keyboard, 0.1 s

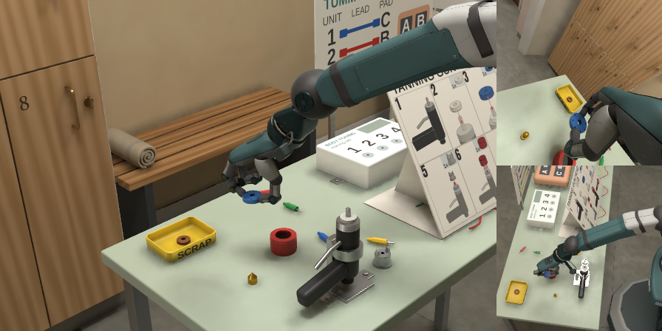R -20 579 1044, 0 100 0, -83 -1 56, 17, tips 17 25 106, 17 68 108, 6 45 63. Camera 704, -2 44 90, 100 5 0

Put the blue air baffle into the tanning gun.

> d16 r12 s9 x15
